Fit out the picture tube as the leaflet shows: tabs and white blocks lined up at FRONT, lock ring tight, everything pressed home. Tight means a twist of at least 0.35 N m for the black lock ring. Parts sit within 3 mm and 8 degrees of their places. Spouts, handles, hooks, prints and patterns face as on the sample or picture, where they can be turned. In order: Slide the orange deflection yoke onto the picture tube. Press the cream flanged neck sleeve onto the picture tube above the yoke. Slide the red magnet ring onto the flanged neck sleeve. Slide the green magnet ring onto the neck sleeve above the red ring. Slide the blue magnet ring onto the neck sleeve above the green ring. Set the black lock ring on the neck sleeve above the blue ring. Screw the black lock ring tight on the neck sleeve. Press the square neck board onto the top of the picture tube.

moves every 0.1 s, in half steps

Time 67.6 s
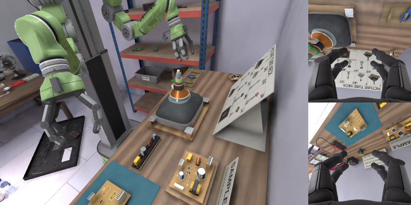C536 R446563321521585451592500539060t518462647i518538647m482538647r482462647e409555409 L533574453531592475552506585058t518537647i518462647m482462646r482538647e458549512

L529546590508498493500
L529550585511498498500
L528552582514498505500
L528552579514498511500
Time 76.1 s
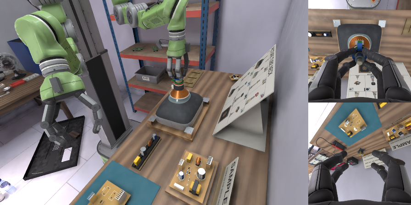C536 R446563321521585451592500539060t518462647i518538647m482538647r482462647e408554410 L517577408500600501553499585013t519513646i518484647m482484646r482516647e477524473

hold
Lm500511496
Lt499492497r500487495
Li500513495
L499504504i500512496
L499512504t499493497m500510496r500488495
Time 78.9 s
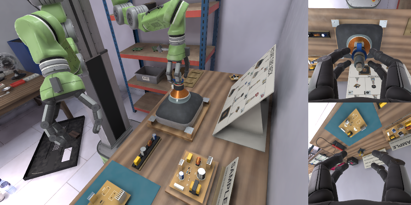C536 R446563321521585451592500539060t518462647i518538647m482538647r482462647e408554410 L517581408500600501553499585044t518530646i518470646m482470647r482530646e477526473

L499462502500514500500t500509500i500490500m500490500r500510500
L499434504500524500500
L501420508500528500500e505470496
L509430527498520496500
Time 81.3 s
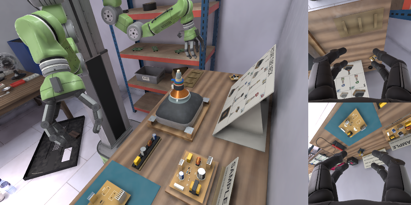C536 R447563321521585451592500539060t518462647i518538647m482538647r482462647e408554410 L553588490527596494567486573063t518539646i518460646m482460647r482540646e466551515

L528554569
L520546553
L512532534500500497500
L505516516
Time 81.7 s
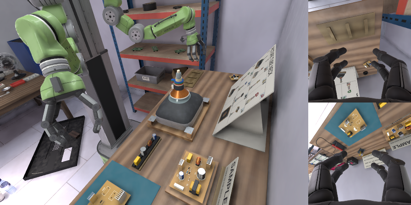C536 R447563321521585451592500539060t518462647i518538647m482538647r482462647e408554410 L558598502528596494566485573063t518539646i518460646m482460647r482540646e466554518

hold
hold
hold
hold
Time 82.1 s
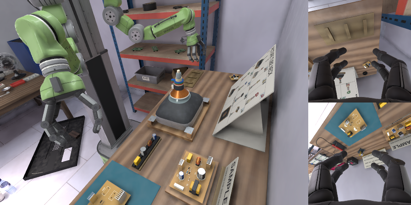C536 R447563321521585451592500539060t518462647i518538647m482538647r482462647e408554410 L559598502529596495566485573063t518539646i518460646m482460647r482540646e466554518

hold
B502501499
B509504498
B519509495
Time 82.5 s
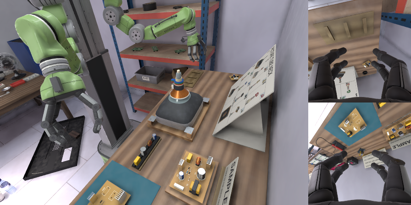C536 R447563320521584451592499539060t518462647i518538647m482538647r482462647e410554410 L560598501529596494566484573063t518539646i518460646m482460647r482540646e468554517

B530514493
B539518490
B545521489
B550523487
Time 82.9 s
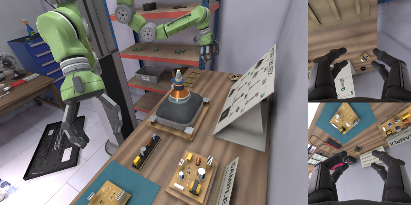C536 R463563317519584450593500536060t518462647i518538647m482538647r482462647e425554408 L581598494528596494568484571063t518539646i518460646m482460647r482540646e486554514

B553524487
B554524486
B552523487
B549522487
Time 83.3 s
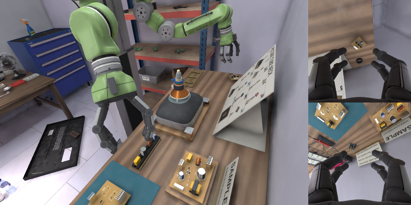C536 R481563312517585449595500532060t518462647i518538647m482538647r482462647e447554404 L606598484528596492571485568063t518539646i518460646m482460647r482540646e512554507

B545520489
B538517490
B529514493
B519510495
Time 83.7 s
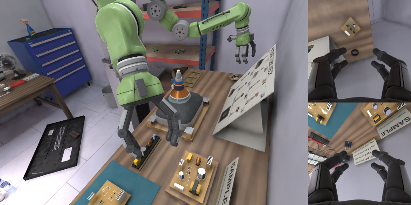C536 R493564308515585449596500529060t518462647i518538647m482538647r482462647e462554401 L623599477527596492573485566063t518539646i518460646m482460647r482540646e530554502

B510505498
hold
hold
hold
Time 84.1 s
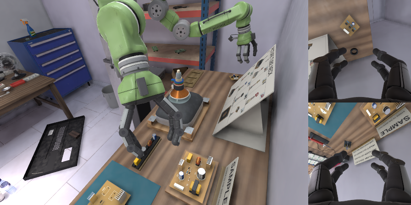C536 R493563308516584449596500529060t518462647i518538647m482538647r482462647e465554400 L623598477528596492573484566063t518539646i518460646m482460647r482540646e533554502

hold
hold
hold
hold
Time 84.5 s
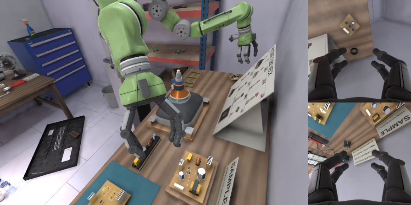C536 R494563307516585449596500529060t518462647i518538647m482538647r482462647e465554400 L624598476528596492573485566063t518539646i518460646m482460647r482540646e534554501

hold
hold
L508506493502500504500
L525518481503500510500
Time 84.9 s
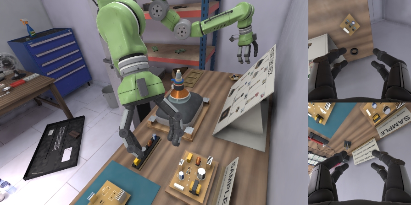C536 R493563308516584449596500529060t518462647i518538647m482538647r482462647e465554400 L625599475526596493574486566063t518539646i518460646m482460647r482540646e535554501

L545534464504500518500
L559548449506500525500
L555556441508500526500
L539558442506500525500
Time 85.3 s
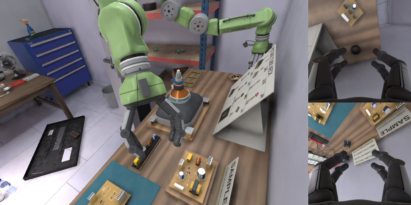C536 R494563307516585449596500529060t518462647i518538647m482538647r482462647e465554400 L636611464507600498575496566063t518539646i518460646m482460647r482540646e555548493

L519546452505500519500
L504528468503500512500
hold
L497502498
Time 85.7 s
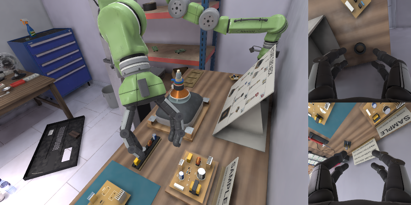C536 R494563307516585449596500529060t518462647i518538647m482538647r482462647e465554400 L637616458499600500575501566063t518539646i518460646m482460647r482540646e567542486

hold
hold
hold
L499498502
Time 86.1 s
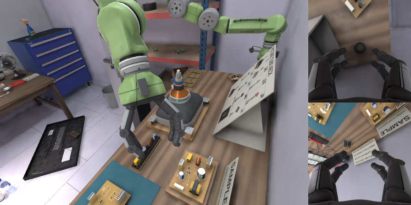C536 R494563307516585449596500529060t518462647i518538647m482538647r482462647e465554400 L637617458499600500575501566063t518539646i518460646m482460647r482540646e566542486

L499506502t500495500i500506500m500506500r500494500
L500520503t500489500i500511500m500511500r500489500
L500538503t500488500i500512500m500512500r500488500
L500554503t500488500i500512500m500512500r500488500
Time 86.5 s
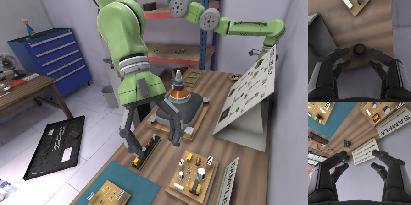C536 R493563307516584449596500529060t518462647i518538647m482538647r482462647e465554400 L638623458499600500575501566042t518529646i518470647m482470647r482530647e568542486

L499554502t500488500i500512500m500512500r500488500
L499538502t500489500i500512500m500512500r500488500
L497520500t500499500i500502500m500502500r500498500
L497506500t500494498i500510497m500510497r500490497
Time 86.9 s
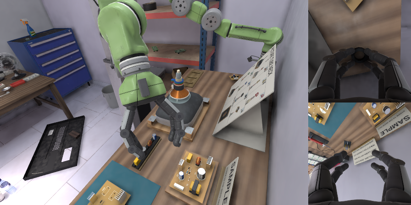C536 R494563307516585449596500529060t518462647i518538647m482538647r482462647e465554400 L638630458499600500575501566023t518519646i518480646m482480647r482520647e570543485

Lt500497500i500504500m500501500r500496500
Lt500496499i500506498m500507498r500493498
Lt500495498i500509497m500509497r500491497
Li500510496m500510496r500490496
Lt500494498i500511496m500511496r500488496
Li500513496m500513496r500487496
Lt500493498i500514495m500514495r500486495
Lt500492497i500515494m500515494r500484494
Lt500491497i500516494m500516494r500483494
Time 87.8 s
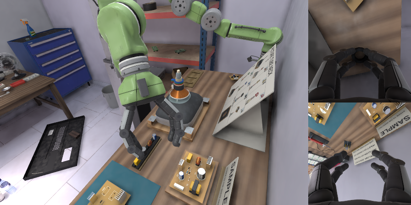C536 R493563307516585449596500529060t518462647i518538647m482538647r482462647e465554400 L638630458500600500576501566018t519516646i518482646m482482646r482519646e570543485

Lt500490496i500518493m500518493r500482493
Lt500489496i500519492m500519492r500480492
Lt500488495i500520491m500520491r500479491
Lt500487495i500522491m500521491r500478491
L498494503
L498482503
L498462506
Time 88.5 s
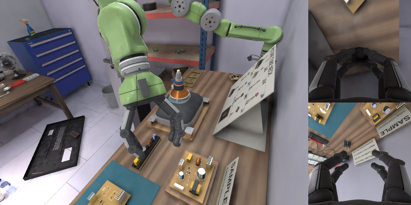C536 R494563307516585449596500529060t518462647i518538647m482538647r482462647e465554400 L638627458500600500576501566017t519516646i518482646m482483646r482519646e569543486

L497444510
L496438522
L493440535
L493454540
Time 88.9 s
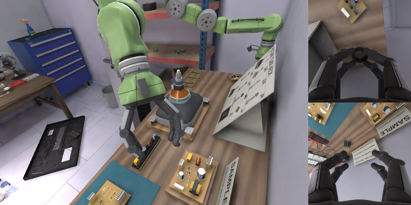C536 R493563307516585449596500529060t518462647i518538647m482538647r482462647e465554400 L637615464500600499575500566017t519516646i518482646m482483646r482519647e565543489

L493474535
L495488526
hold
hold
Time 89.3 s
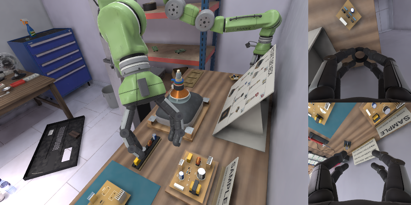C536 R494563307516585449596500529060t518462647i518538647m482538647r482462647e465554400 L636613468500600499575501566017t519516646i518482646m482483646r482519647e563544492

hold
hold
hold
B499500500
B491501500
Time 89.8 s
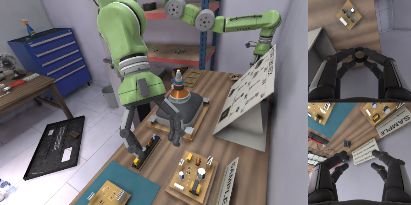C536 R493563308516585449596500529060t518462647i518538647m482538647r482462647e465554400 L636613468499600500575501566017t519516646i518482646m482483646r482519647e563544491

B476502500
B461503500
B451504500
B449505500
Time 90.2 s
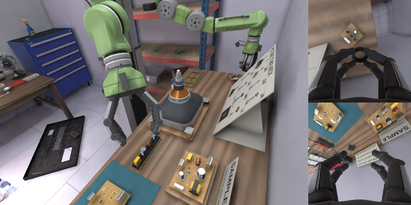C536 R480563319516585449596500529060t518462647i518538647m482538647r482462647e453554410 L623613480499600500575501566017t519516646i518482646m482483646r482519647e551544502

B455504500
B467503500
B483502500
hold
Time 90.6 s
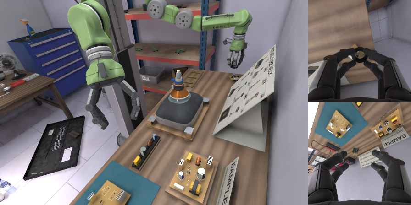C536 R470562329516584448596499529060t518462647i518538647m482538647r482462647e443554420 L613612489500600499575501566017t519516646i518482646m482483646r482519647e541544511

hold
hold
hold
hold
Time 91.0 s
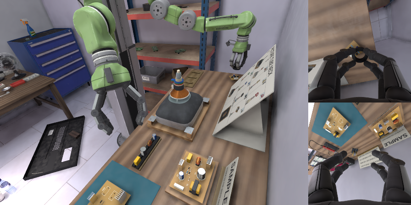C536 R473564326515585449596500529060t518462647i518538647m482538647r482462647e443554420 L615613487499600500575501566017t519516646i518482646m482483646r482519647e541544511

hold
hold
hold
hold
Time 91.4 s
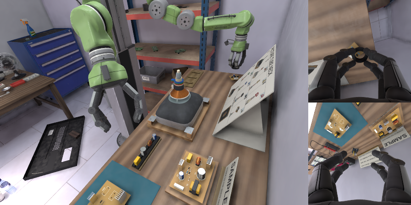C536 R472563327516584449596500529060t518462647i518538647m482538647r482462647e443554420 L614613488500600499575501566017t519516646i518482646m482483646r482519647e541544511

L492488491500492500500
L476472485500480500500
L455450471500462500500
L440434457500450500500
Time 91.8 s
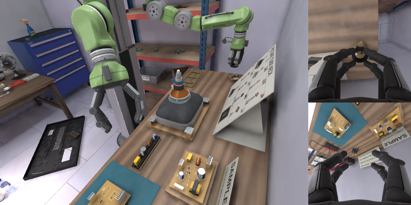C536 R472563327516584449596500529060t518462647i518538647m482538647r482462647e443554420 L608605483500600499561500580017t519516646i518482646m482483646r482519647e537543510

L436432452500446500500
L440440450499448502500
L439444448500446503500
L436442446500444503500
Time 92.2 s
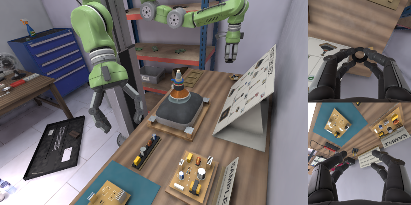C536 R472563327516585449596500529060t518462647i518538647m482538647r482462647e443554420 L595592472501600500524500597017t519516646i518482646m482483646r482519647e528539508

L434446448500446503500
L433450449499448502500
L432450448499448502500
L430452444500446503500
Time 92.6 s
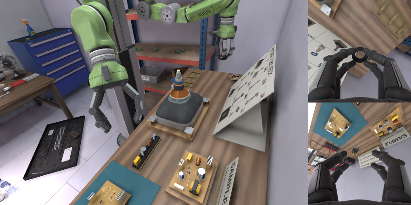C536 R472563327516585449596500529060t518462647i518538647m482538647r482462647e443554420 L580581460501600500485500599017t519516646i518482646m482483646r482519647e520533507

L429454441500446503500e479476484
L428456440499446502500e479490484
L428458443499446502500e482492481
L428460443499446502500e483490479
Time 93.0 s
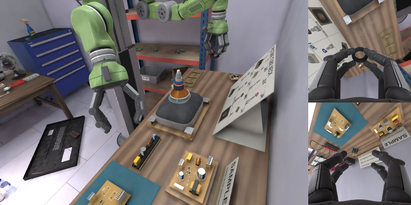C536 R472563327516585449596500529060t518462647i518538647m482538647r482462647e443554420 L565572447501600500447501585017t519516646i518482646m482483646r482519647e515529503

L426464442499446502500e485488476
L426464442499446502500e489486472
L428468443500448503500e489486469
L428470443499448502500e490486467
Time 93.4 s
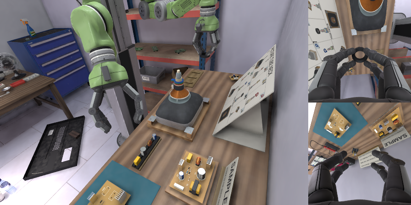C536 R472563327516585449596500529060t518462647i518538647m482538647r482462647e443554420 L549565434500600500419500558017t519516646i518482646m482483646r482519647e512526498

L430472444499448502500e487484468
Re500500500 L431476445499450502500e486480469
Re501502498 L430478447499450502500e484476468
Re501504498 L430480447499450502500e483474467
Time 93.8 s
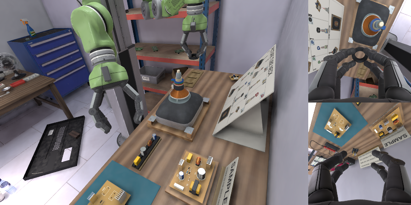C536 R472563327516584449596500529060t518462647i518538647m482538647r482462647e443554420 L534560421500600500403500524017t519516646i518482646m482483646r482519647e508522491

L431484445499450502500
L431492445499450502500
L436510452498452499500
L447526460498458499500
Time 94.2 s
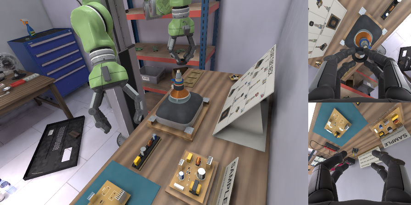C536 R472563327516585449596500529060t518462647i518538647m482538647r482462647e443554420 L520560410500600500401501488017t519516646i518482646m482483646r482519647e504517483

L470532480499476502500
L491532496
L500520503
hold
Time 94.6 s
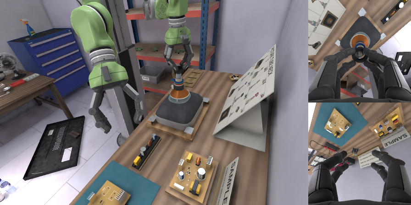C536 R472563327516585449596500529060t518462647i518538647m482538647r482462647e443554420 L517566407500600500402500481017t519516646i518482646m482483646r482519647e503519482

hold
L498498503498500499500
hold
hold
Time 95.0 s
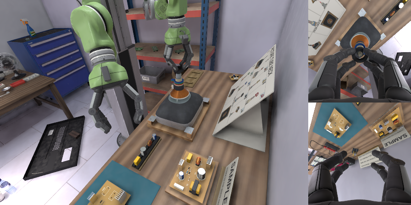C536 R471563327516585449596500529060t518462647i518538647m482538647r482462647e443554420 L517566408500600500402500481017t519516646i518482646m482483646r482519647e502520482

L499508504
L498518506
L498522506
L499522504
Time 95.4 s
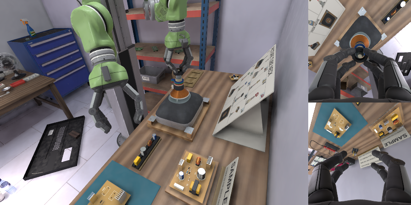C536 R472563327516585449596500529060t518462647i518538647m482538647r482462647e443554420 L517570408500600500402500481017t519516646i518482646m482483646r482519647e502521483

L500522503
L500520503
L500516503
L499512504
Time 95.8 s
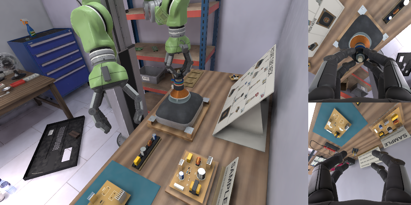C536 R472563327516585449596500529060t518462647i518538647m482538647r482462647e443554420 L517574408500600500402500481017t519516646i518482646m482483646r482519647e502524483

L498506503
L499504502
L500502503
L500500503
hold
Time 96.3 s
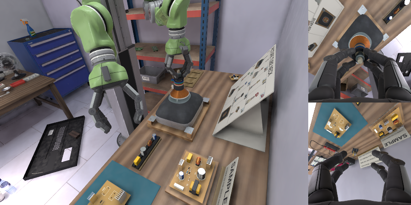C536 R472563327516585449596500529060t518462647i518538647m482538647r482462647e443554420 L517575408500600500402500481017t519516646i518482646m482483646r482519647e502525483

hold
L500508503500522500500
L500514503500550500500
L500510503500580500500
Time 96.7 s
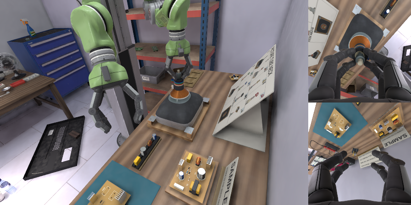C536 R472563327516585449596500529060t518462647i518538647m482538647r482462647e443554420 L517577408500600500400500506017t519516646i518482646m482483646r482519647e502526483

L500506503500600500500e502524494
Re500500500 L500506503500610500500
L500504503500614500500
Re499492502 L499506502500614500500e502524494
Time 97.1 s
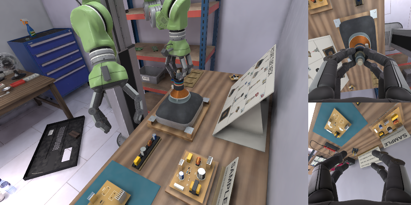C536 R472563327516585449596500529060t518462647i518538647m482538647r482462647e443554420 L517577408500600499436500577017t519516646i518482646m482483646r482519646e503530482

L499504502500614500500
L500504503500614500500
L500504503500612500500
L499504504500612500500
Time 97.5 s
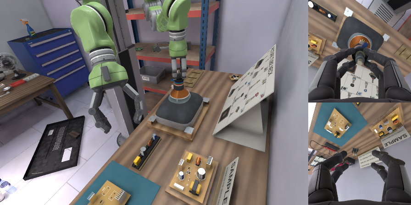C536 R471563327516585449596500529060t518462647i518538647m482538647r482462647e443554420 L517577407499600500514500599017t519516646i518482646m482483646r482519646e503534481

L499504504500614500500
L499504504500614500500
L499504504498612499500e498508499
L499504504498612499500
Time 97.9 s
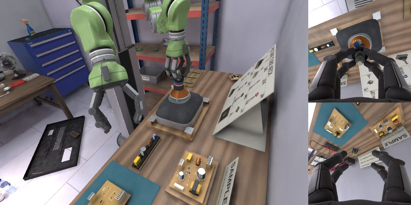C536 R472563327516585449596500529060t518462647i518538647m482538647r482462647e443554420 L517577407500600500583500555017t519516646i518482646m482483646r482519647e503536480

L499504504500614500500e500502497
Re501504496 L500504503500614500500e500498500
L499504504500614500500
L499504504500614500500e500506500
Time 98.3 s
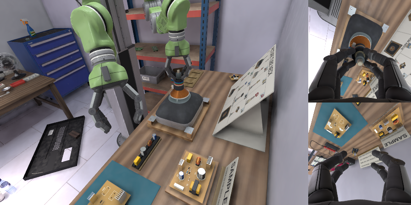C536 R471563327516585449596500529060t518462647i518538647m482538647r482462647e443554420 L517577408500600500597500474017t519516646i518482646m482483646r482519646e503537480

L500504503500614500500e502500501
L499504504498612499500e500502503
L501504506498614499500
Re501502498 L502504504500614500500e500504503
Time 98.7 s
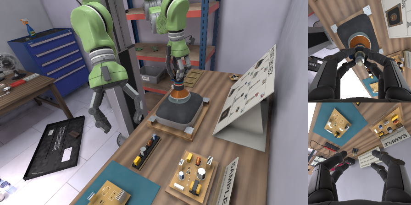C536 R471563327516585449596500529060t518462647i518538647m482538647r482462647e443554420 L517577408500600500545500411017t519516646i518482646m482483646r482519647e503537480

L502504504500614500500
Re501502498 L502504504500612500500e502504501
L502504504500612500500
L500504503500614500500
